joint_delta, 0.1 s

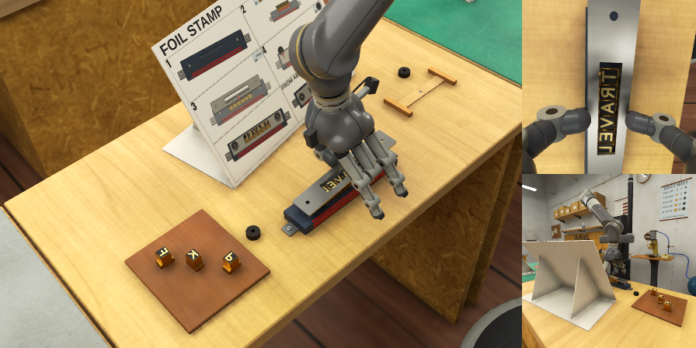R joints -11 65 46 95 141 -68 98, 460 365 52, -5 -14 -99, -100 -6 6, 34, tips 0 -31 158, 30 103 173, 0 27 161, -30 103 172. Torso joints 911. Camera -109 920 882, 58 -38 -72, -61 -79 -7

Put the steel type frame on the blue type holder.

R512503509501501508487485t500507497i500494503m500487494r500496502
